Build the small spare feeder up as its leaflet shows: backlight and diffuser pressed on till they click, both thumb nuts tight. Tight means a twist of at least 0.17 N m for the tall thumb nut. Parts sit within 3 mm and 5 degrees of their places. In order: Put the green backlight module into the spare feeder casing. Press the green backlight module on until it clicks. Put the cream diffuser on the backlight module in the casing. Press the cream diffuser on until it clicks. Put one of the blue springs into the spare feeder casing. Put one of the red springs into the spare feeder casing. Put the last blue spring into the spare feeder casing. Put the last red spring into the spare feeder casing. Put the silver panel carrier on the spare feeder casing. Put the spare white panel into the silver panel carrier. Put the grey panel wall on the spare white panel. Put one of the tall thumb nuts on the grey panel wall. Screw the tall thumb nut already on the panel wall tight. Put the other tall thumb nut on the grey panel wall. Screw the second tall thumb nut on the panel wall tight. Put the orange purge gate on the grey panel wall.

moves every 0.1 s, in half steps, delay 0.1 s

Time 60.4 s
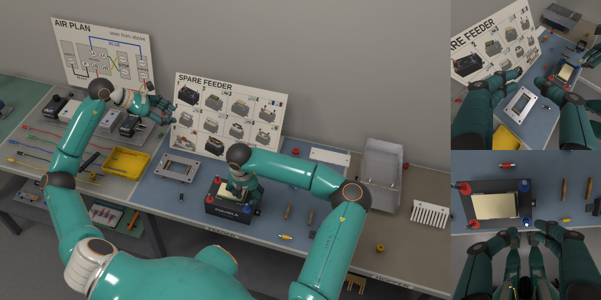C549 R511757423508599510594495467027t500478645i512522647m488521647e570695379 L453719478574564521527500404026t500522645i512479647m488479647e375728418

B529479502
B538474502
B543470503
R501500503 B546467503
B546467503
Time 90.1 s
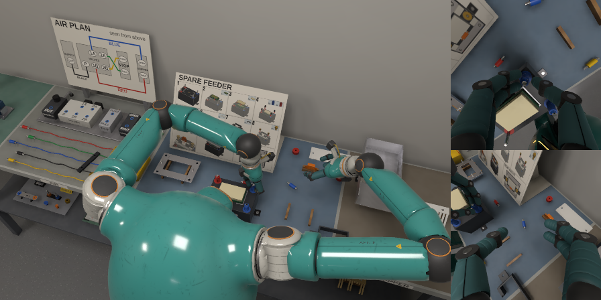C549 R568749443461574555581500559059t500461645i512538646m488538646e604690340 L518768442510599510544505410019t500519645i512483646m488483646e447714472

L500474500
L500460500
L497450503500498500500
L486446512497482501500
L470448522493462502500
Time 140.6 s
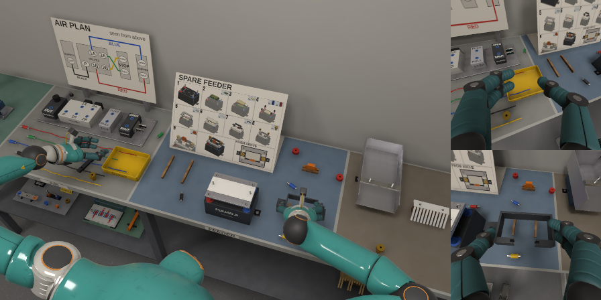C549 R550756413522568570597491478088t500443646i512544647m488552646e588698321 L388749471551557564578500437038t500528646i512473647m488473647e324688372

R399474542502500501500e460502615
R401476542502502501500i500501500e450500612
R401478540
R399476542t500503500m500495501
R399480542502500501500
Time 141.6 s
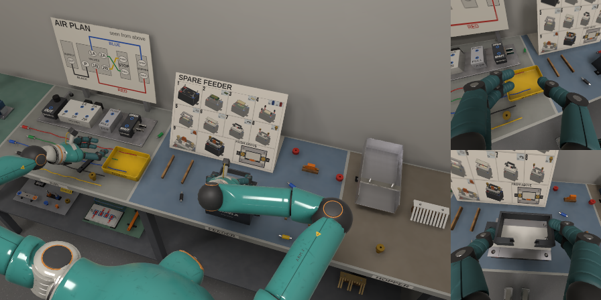C549 R500749434524567570597492475088t500443645i512544647m488552646e557701372 L387749471551557564578500437038t500528646i512473647m488473647e324688372

R498528499i500499500
hold
Rt500503501i500501500
hold
Rt500502501m500494501
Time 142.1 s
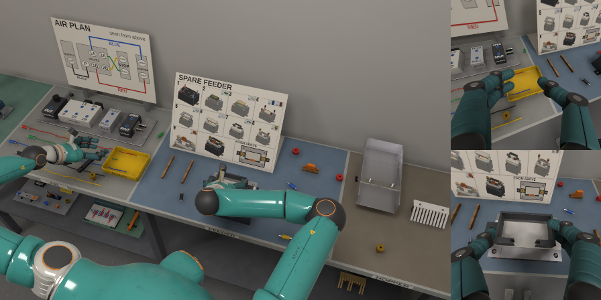C549 R499755435523567571597492476087t500443645i512543647m488553646e555705373 L387749471551557564578500437038t500528646i512473647m488473647e324688372

Ri500501500
R502500501
hold
R502500501t500506500i500499500m500494500
Rt500507500
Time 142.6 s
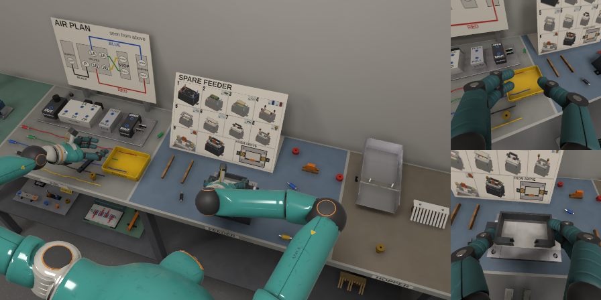C549 R499755435523567571597492476088t500442646i512544647m488552647e556705373 L388749471551557564578500437038t500528646i512473647m488473647e324688372

Rt500508500i500498500m500493500
Rt500505500
R501502498501500498500i500499500
R501506498503502497500t500503500i500501500m500493500
R501510498505502497500
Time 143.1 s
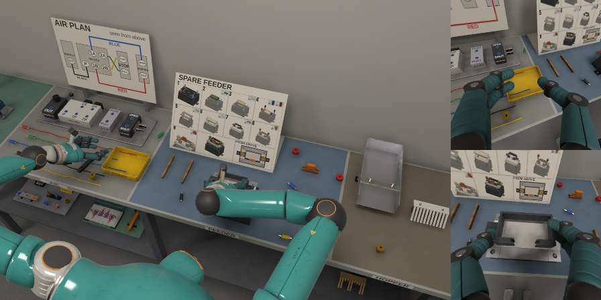C549 R499755435524566571597491476086t500444645i512543647m488553646e556705373 L388749471551557564578500437038t500528646i512473647m488473647e324688372

R501512498t500502500i500502500m500494500
R500508500
R500506500501502498500
R500508500
R500510500500500500500i500501500
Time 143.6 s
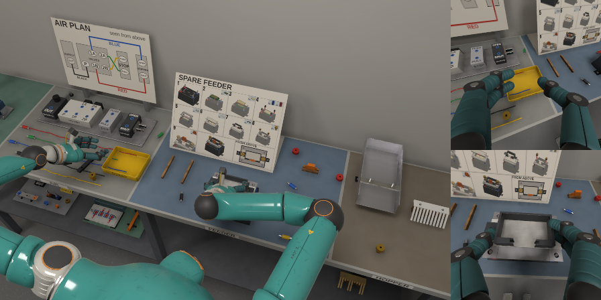C549 R499758435526564572596490474088t500443645i512544647m488552646e555707374 L388749471551557564578500437038t500528646i512473647m488473647e324688372

R500510500t500502501
hold
hold
Rt500504501
Rt500505501i500499500
Rt500506501
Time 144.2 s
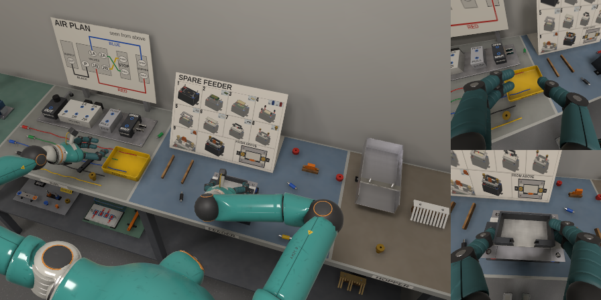C549 R499760435526565572596491474089t500442645i512545647m488552646e555708374 L387749471551557564578500437038t500528646i512473647m488473647e324688372

R500506500t500506500i500498500m500494500
R500510500
R500508500
Rt500504501i500501500m500494501
Rt500503501
hold
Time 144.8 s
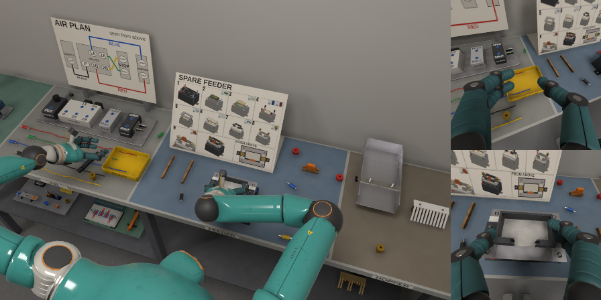C549 R499761435526564572596491474088t500444646i512544647m488553646e555709374 L388749471551557564578500437038t500528646i512473647m488473647e324688372

Rt500502500m500495500
R500500500t500501500m500499500 L498504499496494501500
R500498500t500499500m500501500 L496508499491488503500
Rt500498500i500502500m500502500 L494514500486480506500
Rt500497500i500504500m500503500 L491516501484476505500
R500496500t500496500i500505500m500505500 L489516501483472507500
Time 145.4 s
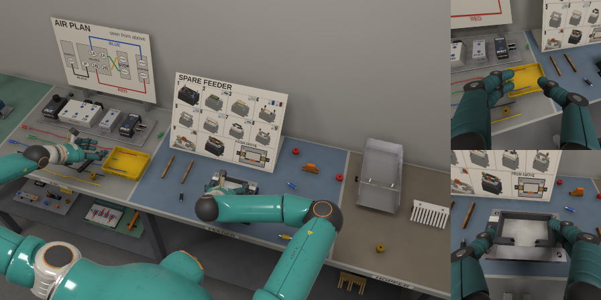C549 R499761435526565572596491474091t500442645i512545647m488554646e555709374 L386751471543564564584498446038t500528646i512473647m488473647e325687374

R500494500t500490500i500517500m500511500 L489516501481470507500
R500490500t500494500i500517500m500508500 L489516501481470507500
R500488500 L491518501481470507500
R500480500 L491518501481470507500
R503474499 L489518501479470506500
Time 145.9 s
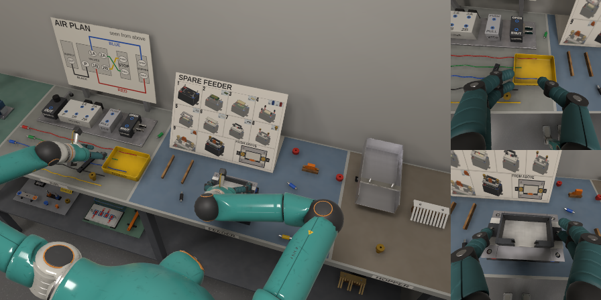C549 R499759435526564572596491474112t500434646i512562647m488564646e555707374 L384755471524575561595495468038t500528646i512473647m488473647e326689378

R514470496502498501500 L489516501479470506500
R531470489502494501500 L492518500480470504500
R555478478503488503500 L492520500479470502500
R579486468506484506500 L491520501479472502500
R596492463508482507500 L491518501479472500500
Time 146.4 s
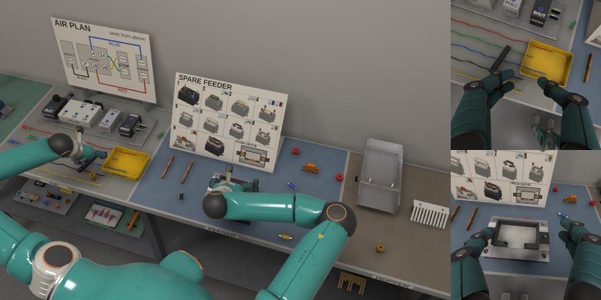C549 R508751431520563575598493480112t500434645i512564647m488564646e569703361 L380761471505588548600495499038t500528646i512473647m488473647e330693389

R601494460508480507500e595484358 L491518501479470500500
R597494459506480506500 L489518501480470498500
R589494463506480506500 L489520501480472498500
R577494470505484504500 L487520502480472496500
R558498476503488503500 L489520503481470494500
